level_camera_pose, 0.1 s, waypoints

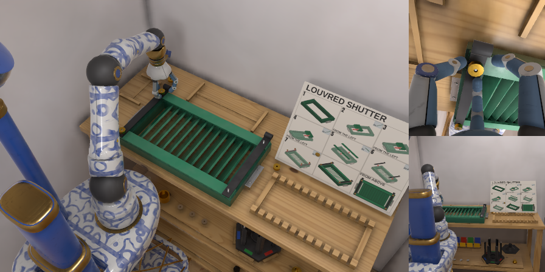R -196 1149 1153, 0 100 0, 64 0 -77, 42, tips 0 -27 147, 29 18 146, -22 14 146. Base. Camera 1220, -2 78 63, 100 3 0
R451787538500600500564500423042t500500500i500500500m500500500 B500500500

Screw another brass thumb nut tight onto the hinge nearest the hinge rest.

R451785539500600500565500424039i495497500m499500500 B500501500
